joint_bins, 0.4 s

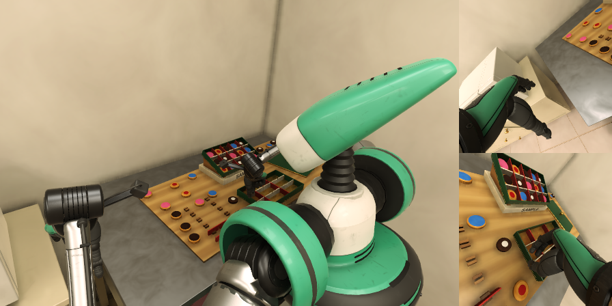R joints 117 38 -115 123 67 -102 137, 448 -164 83, 1 -6 -100, 59 -81 6, 14, tips 15 32 124, 24 62 125, 6 62 125, -10 41 66, -22 39 60. L joints -26 60 77 132 85 -97 13, 334 428 247, 0 0 -100, -100 0 0, 96, tips 15 12 123, 21 -106 124, 4 -106 125, -13 -107 122, -28 -104 102. Torso joints 204. Base. Camera -135 485 689, 66 -60 -45, -65 -76 6

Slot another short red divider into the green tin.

131 120 130 141 113 149 99 38 128 128 128 128 128 128 128 128 128 128 128 128 128 128 128 128 128 128 128 128 128 128 255 128 128 128 128 128 128 128 128 128 128 128 128 128 128 128 127 128 128 128
